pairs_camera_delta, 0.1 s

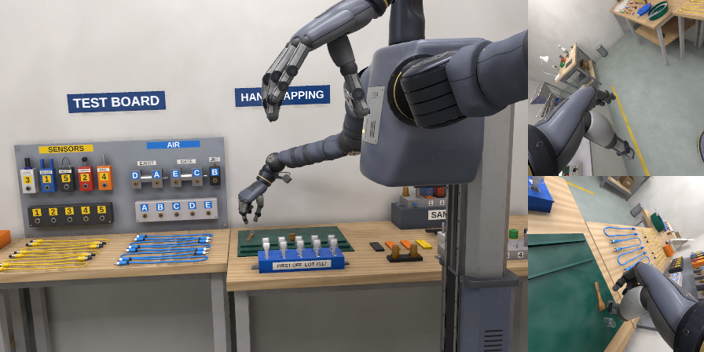R -46 155 1703, -4 94 33, -85 14 -51, 11, tips 15 28 124, 15 66 125, 6 43 74, -10 40 66, -21 39 60. L 70 -87 618, 4 99 17, 100 -4 4, 96, tips 15 12 123, 21 -106 124, 4 -106 125, -13 -107 122, -28 -104 102. Base. Camera 505, -4 -99 -17

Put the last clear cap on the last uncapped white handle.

R: position x=+0 y=+3 z=+37 rotation rx=+1.8 ry=+8.1 rz=+2.7 grip=-1 thumb thumb_x=+0 thumb_y=+0 thumb_z=+0 index index_x=+0 index_y=+0 index_z=+0 middle middle_x=+0 middle_y=+0 middle_z=+0 ring ring_x=+0 ring_y=+0 ring_z=+0 little little_x=+0 little_y=-1 little_z=-1 | L: position x=+0 y=+0 z=+0 | base forward=+0 left=+0 turn_left=+0.0
